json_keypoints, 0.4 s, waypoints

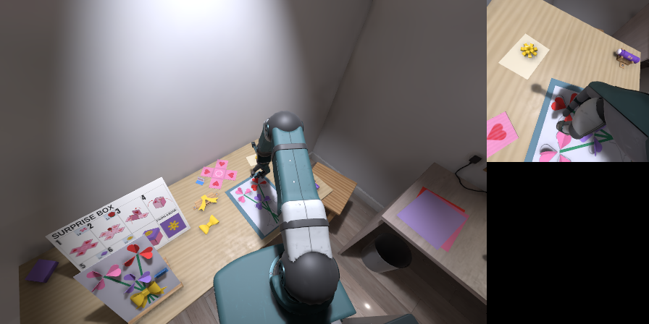R 600 -79 67, 7 60 -80, -7 -80 -60, 4, tips 15 33 124, 15 61 126, 6 44 74. Base. Camera 13 151 962, 61 -17 -78, -28 -96 0
{"arm": {"points": [591.1, -150.5, 162.8, 600.4, -69.2, 74.2, 598.8, -88.7, 59.5], "thumb": [15.2, 33.0, 124.0], "index": [15.4, 60.9, 125.6], "middle": [6.1, 43.9, 73.6]}, "base": [0.0, 0.0, 0.000]}

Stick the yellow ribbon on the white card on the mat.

{"arm": {"points": [538.0, -32.8, 166.0, 557.0, 47.1, 77.6, 552.7, 28.0, 62.9], "thumb": [15.2, 32.5, 124.1], "index": [15.4, 60.4, 125.6], "middle": [6.2, 43.9, 74.6]}}
